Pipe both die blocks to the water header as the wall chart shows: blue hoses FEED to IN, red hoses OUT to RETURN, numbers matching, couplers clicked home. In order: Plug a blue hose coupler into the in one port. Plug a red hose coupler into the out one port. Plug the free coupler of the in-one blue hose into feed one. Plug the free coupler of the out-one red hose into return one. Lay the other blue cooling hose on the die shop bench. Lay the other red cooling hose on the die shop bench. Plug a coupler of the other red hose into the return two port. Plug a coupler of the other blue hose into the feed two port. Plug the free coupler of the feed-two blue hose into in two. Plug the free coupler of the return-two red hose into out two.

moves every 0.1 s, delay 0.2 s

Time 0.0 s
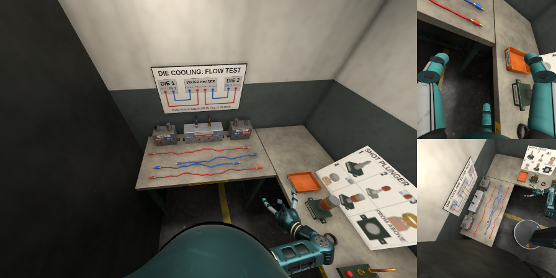C547 R594685309527560576596489475148t500416653i573542653m427542653e532644247

hold
R492500501500498499500t500506500i495497500m505497500
R480501503500494497500t500512500i490494500m510494500
R465502505500490495500t500511500i490494500m510494500
R454503507500486494500t500508500i491495500m509495500
R449503508500484493500t500506500i491495500m509495500
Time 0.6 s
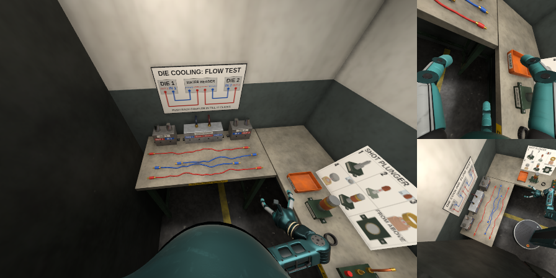C547 R591685309525559577597487479138t500423653i567539653m433539653e529645247

R447503508501484493500t500505500i491495500m509495500
R447503508501484493500t500506500i491495500m509495500
R448503508501484493500t500507500i491495500m509495500
R449502508502484493500t500508500i490494500m510494500
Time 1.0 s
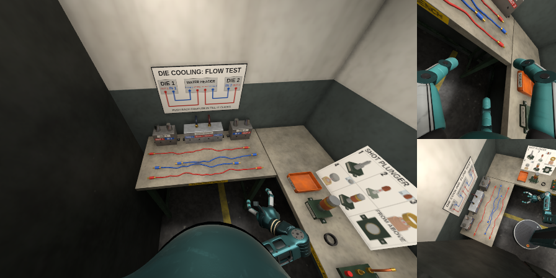C547 R568687313513557581597476502111t500433653i554531653m446531653e517648246

R448502507503484493500t500508500i490494500m510494500
R447503507503483493500t500508500i490494500m510494500
R448503508503483493500t500508500i490494500m510494500
R448502508504483494500t500508500i489494500m511494500
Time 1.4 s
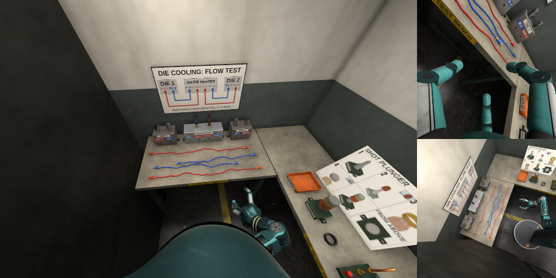C547 R546687316500554584591466522087t500443653i542524653m458524653e504650242

R449501507504483496500t500510500i489494500m511494500
R448500506503482498500t500512500i489494500m511494500
R448500506502482500500t500512500i489494500m511494500
R449500505502482501500t500513499i495497499m505497499
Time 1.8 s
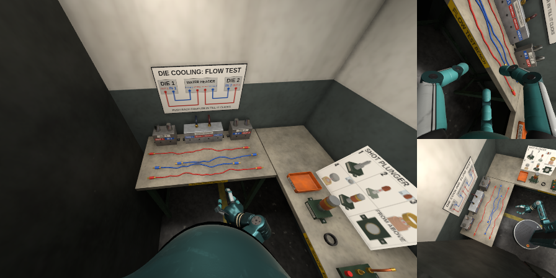C547 R524688319483551585580457541059t500455653i530517653m470517653e497649237

R450499505502481501500t500513499i495497499m505497499
R454499505502482501500t500507499i498499499m502499499
R461498504501485501500t500503499i492495498m508495498
R470498503501488501500t500501500i499499500m501499500
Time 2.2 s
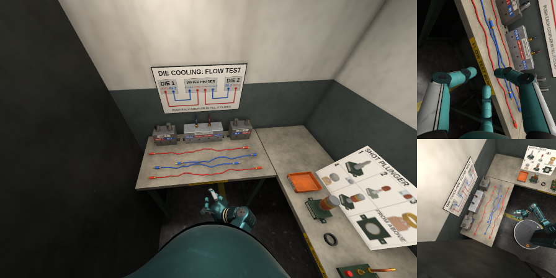C547 R502688321462548579567456560036t500471652i522512652m478512652e496649234

R478498502501491501500t500503501
R486499501500494501500
R494500501t500501500i500500501m500500501
Rt500506498i492495497m508495497
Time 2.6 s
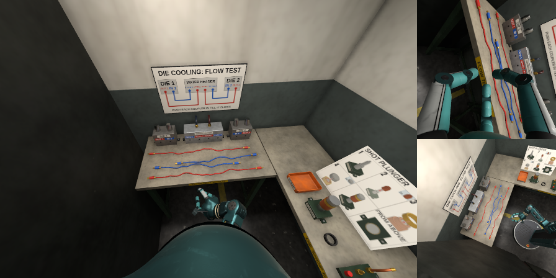C547 R490687322450547573558456568030t500473652i519511652m481511652e498649234

Rt500502500i501500500m499500500
hold
B505500500
B518500500
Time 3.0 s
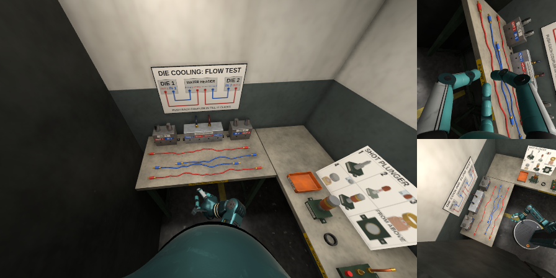C547 R489687323448547572557456570024t500478652i517510651m483510651e499649235

B534500500
B547500500
B553500499
B552500499
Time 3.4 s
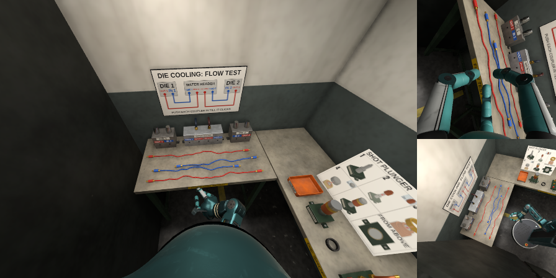C546 R489687324448547572557456569030t500477653i520512652m480512652e499650235

B543500500
B528500500
B512500502
B507500511
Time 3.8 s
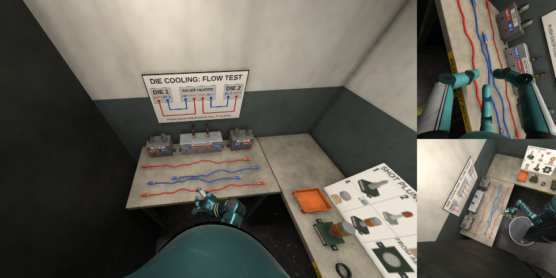C547 R489688321448548571557457570030t500477653i520512652m480512652e498649231

B512500527
R499500500 B522501544
B530502558
B535502567
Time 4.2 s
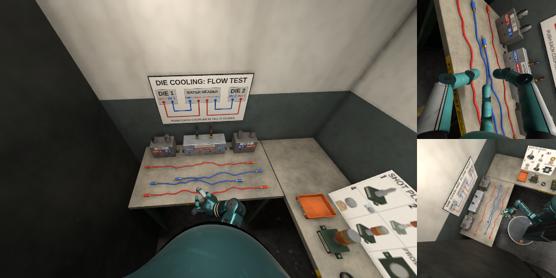C546 R489687324448547572557456570030t500477653i520512652m480512652e499650238

B537502571
R498500499 B537502571
B535502568
B530502558
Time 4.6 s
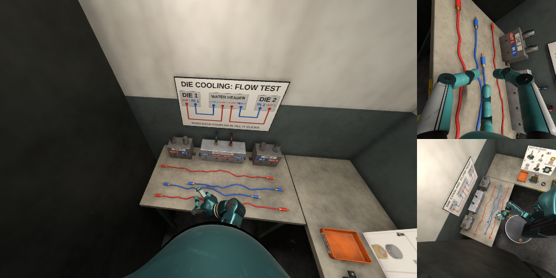C547 R488688322448547571557457570030t500477653i520512652m480512652e498649231

B523501545
R501500500 B515501527
R501499499 B507500511
R501498497
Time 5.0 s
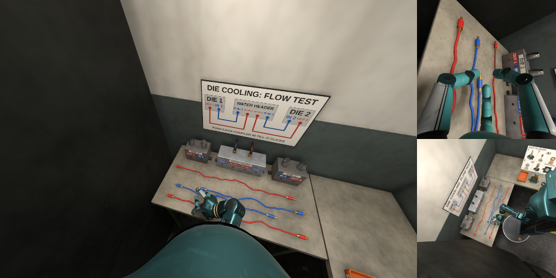C547 R488688322448547571557456570030t500477653i520512652m480512652e499649233

hold
hold
hold
hold
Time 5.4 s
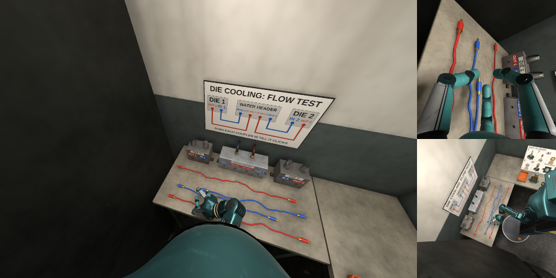C547 R489687323448547572557456570030t500477653i520512652m480512652e499649236

R492494509501501501500
R482487516502502502500
R471486526504503503500
R465490533506506503500
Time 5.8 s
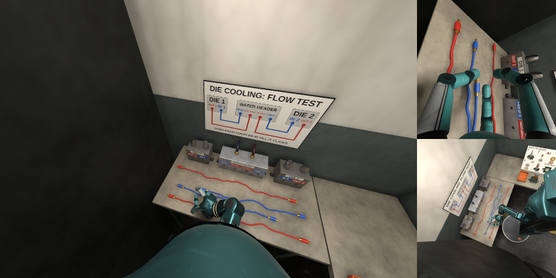C547 R486686324449546572558456569030t500477653i520512652m480512652e499649234

R461497539507508504500
R461503540507509505500
R462508540508510505500
R462510539508510504500
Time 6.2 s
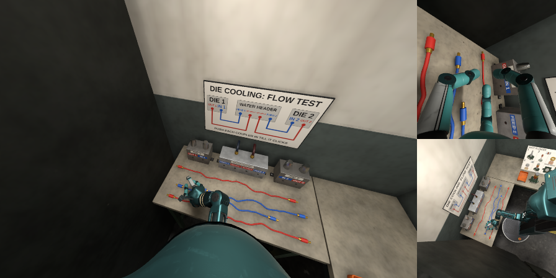C547 R472683339454538580566454560030t500477653i520512652m480512652e501650238

R463512538509510503500
R463514539509511503500
R463517539508511503500
R464517539507509503500
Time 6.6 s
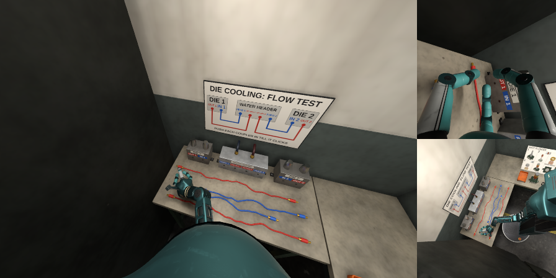C547 R457687356465525590576451544030t500477653i520512652m480512652e501650246

R470518535505503502500
R479517527502497500500
R498510509498491499500
R515502491494486498500
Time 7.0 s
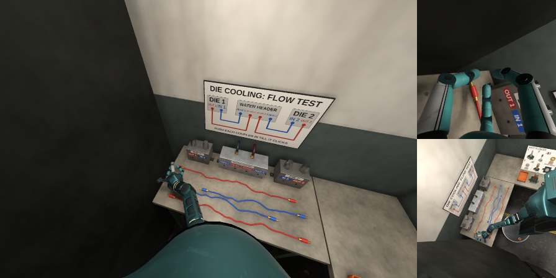C547 R445692369473516595581451532030t500477653i520512652m480512652e494646264

R527498478492483496500
R529495474491483495500
R529494474491483495500
R529494475492483495500
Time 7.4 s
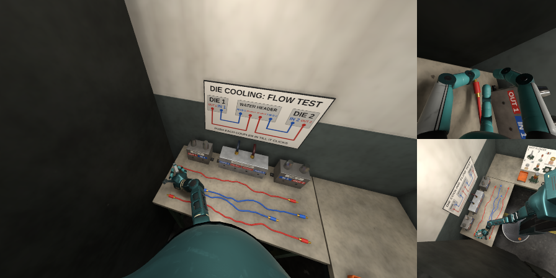C547 R449694367455524586571451551030t500477653i520512652m480512652e497645267

R529495474492483494500
R529494473492483493500
R528494473493483493500
R527494474494483493500
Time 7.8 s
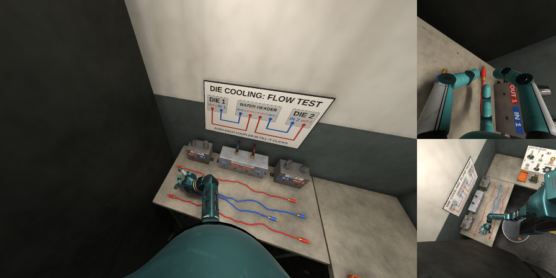C547 R461692355439538569552454572030t500477653i520512652m480512652e502647263

R526496474494483492500
R524497476494484492500
R518499481495486493500
R510500488497491496500
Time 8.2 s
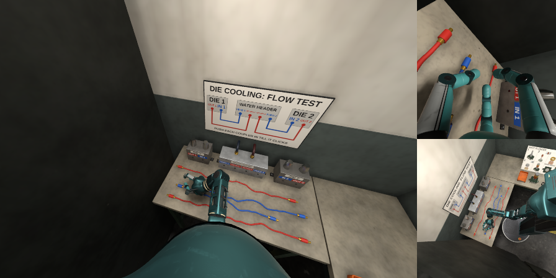C547 R471691343429550550529457585030t500477653i520512652m480512652e505646265

R503501495499496498500
hold
hold
hold
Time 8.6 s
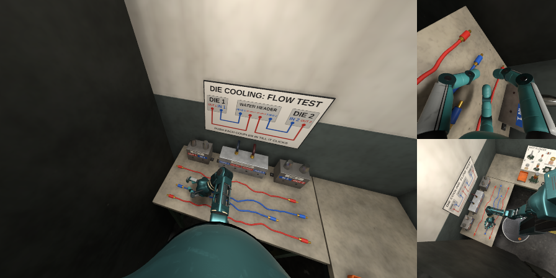C547 R475691339427555540518459589030t500477653i520512652m480512652e507646267

R493509502500497499500
R487518504499493498500
R483523505499492498500
R483523505499492498500
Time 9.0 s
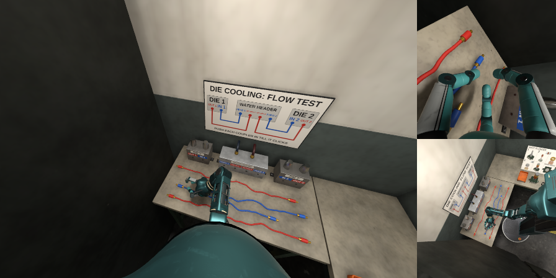C547 R473693339426556538515458590030t500477653i520512652m480512652e507645268

R483523504499493498500
R484521504499493498500
R487516503
R490510503
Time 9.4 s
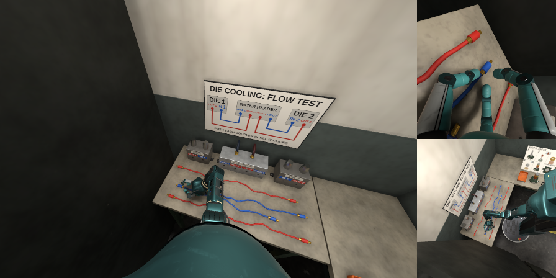C547 R466703341424558529503460591030t500477653i520512652m480512652e505642277

R492507502
R494505502t500502500i498499500m502499500
R496506501t500506501i493496500m506497501
R497507501t500501500i497498499m501499500
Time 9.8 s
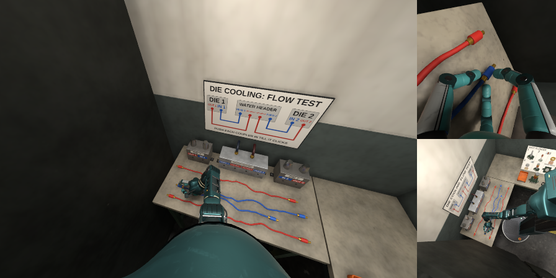C547 R462707342424559527501460591027t500479651i520512652m481511652e503639283

R498507501t500506498i489494495m509495496
R499506500t500512494i482490490m515491491
Rt500513495i482490490m517490491
hold
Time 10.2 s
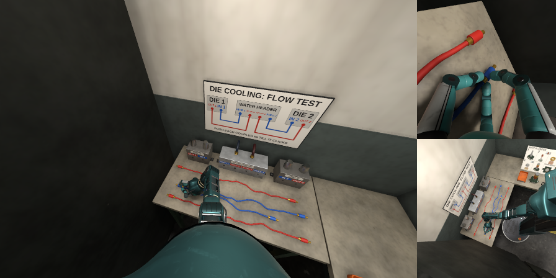C547 R461708343423559527501459591011t500486650i512507650m488507650e503638284

R500501500t500511495
R500498500
R499492500
R499487500t500512494i486492492m516491490
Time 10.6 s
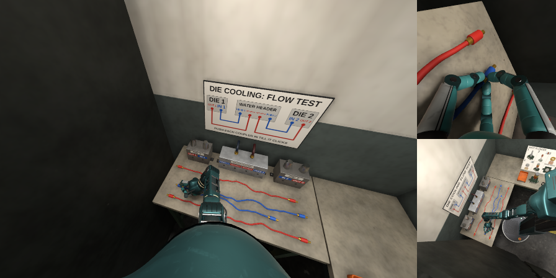C547 R461707343424559527501459591008t500487651i510506649m489507650e503638284

R500484500
R500484500t500508496i495497497m511494494
R500489499
R500494499
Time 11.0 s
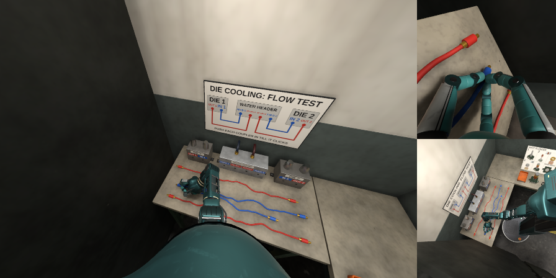C547 R461702342424559527501460592005t500487651i506503648m489507650e503640281

hold
hold
hold
R503499502501504501500
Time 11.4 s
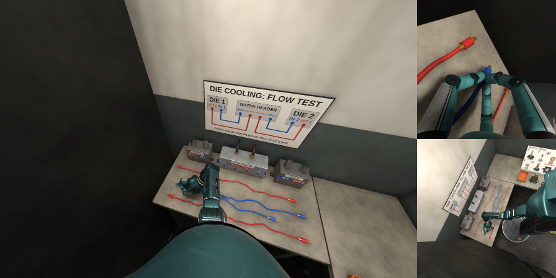C547 R461700342424559527501460592005t500487651i506503648m488507651e503641279

R505499505501509501500
R508500506501515502500
R509500507501518502500
R509500508501519502500
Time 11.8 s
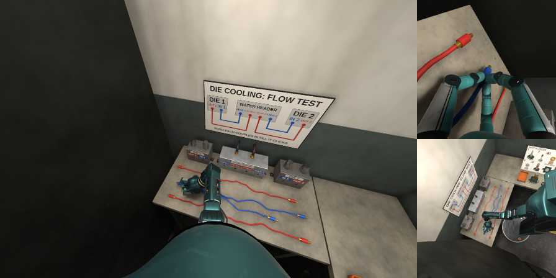C547 R462700344426558533509459591005t500487651i506503648m488507651e504642277

R509499509502519502500
R509500509502520502500
R509500509502520503500t500509496i494497497m512493493
R509500509502520502500i495497497m511493494
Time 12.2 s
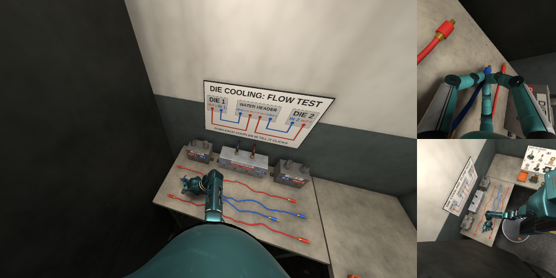C547 R467700348436555553534458584005t500487651i506503648m488507651e504645269

R510500509503519502500
R509500509503519502500
R508500509503519501500
R508499508503520501500
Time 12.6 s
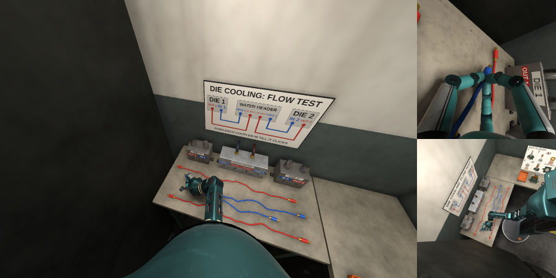C547 R471699352452551571557457570005t500487651i506503648m488507651e503647260

R508499508503520501500
R508500508503519501500
R507500508503519501500m512493493
R507500508503519501500
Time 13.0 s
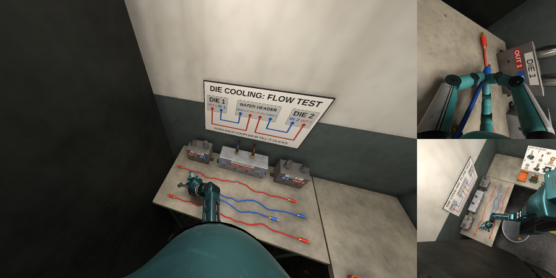C547 R475699356471548582573456552005t500487651i506503648m488507651e502649253

R507500508503520500500t500510495i494496496m513492492
R507500507503520500500t500509496i495497497m512493493
R507500508503519500500t500510495i494496496m513493492
R507500509503519500500
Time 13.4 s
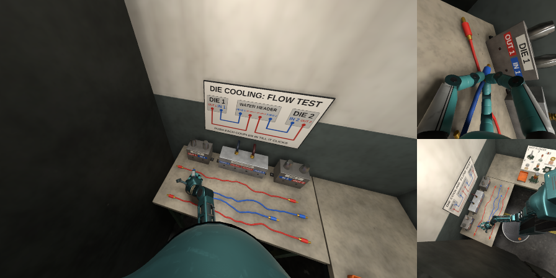C547 R479699360497544590586455525005t500487651i506503648m488507651e501649249

R507500511503519499500t500509496i495497497m512493493
R507500512503517499500t500510496i496498498m513492493
R507500513502514500500t500512494i494497496m515491491
R507499515501510500500t500510495i495497498m514492492
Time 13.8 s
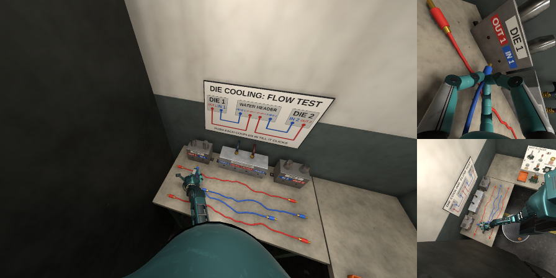C547 R482699363519541589589454502004t500487651i504502647m488507651e500649250

R506499514501507500500i496498498m513493493
R504500509
R501500503
hold
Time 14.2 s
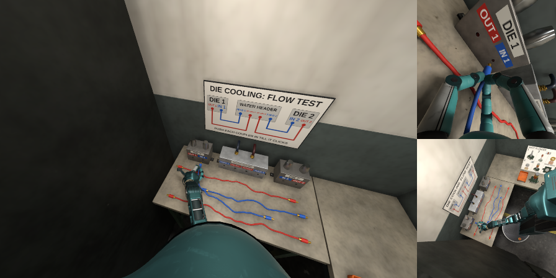C547 R486699369533538586588454487003t500487651i503502647m488507651e498648256

hold
hold
hold
hold
hold
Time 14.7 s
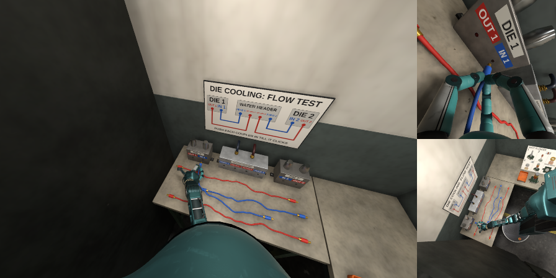C547 R486699370533538586588454487003t500487651i503502647m488507652e498648257

hold
R504499505500501500500
R507498510
R506498511
R503500507
R501500505
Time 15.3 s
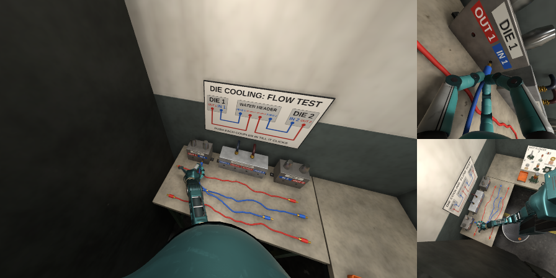C547 R487698372534538586588454486003t500487651i503502647m488507652e498648259

R501500504
R502500504
R502500505
R502499506
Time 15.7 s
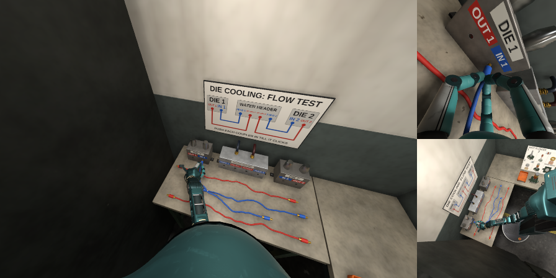C547 R488699374534538586588454486003t500487651i503502647m488507652e497647261

R502499507t500512494i494497497m515491491
R502500507500500500500t500513493i493496495m517490489
Rt500515492i491495494m519489488
hold
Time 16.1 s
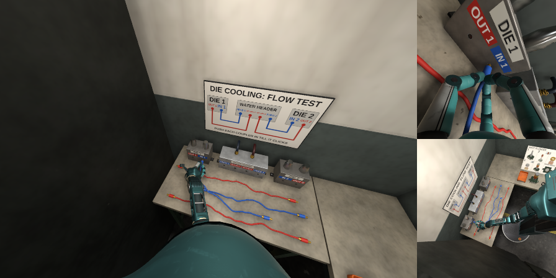C547 R489699376534539586588454486003t500487651i503502647m488507652e497647263

hold
R500499506499503500500
R498499507498505500500
R499498509
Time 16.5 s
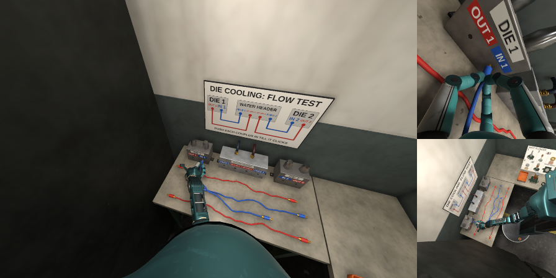C547 R489699376534539586588454486003t500488651i503502646m489507651e497647264

R502499510
R504498513
R505498515
R505498518501501501500
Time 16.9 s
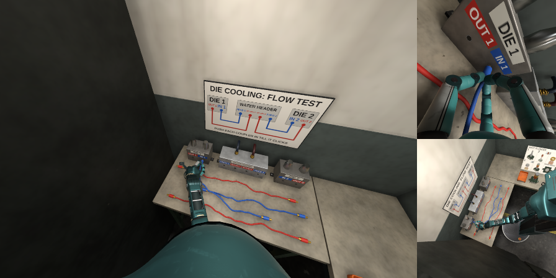C547 R488699378537541583587453484003t500488651i503502646m489507651e497646266

R506498520
R506499521t500512494i494497497m516491490
R506499520t500509496i497498500m513492493
Rt500505498i502501503m508495496
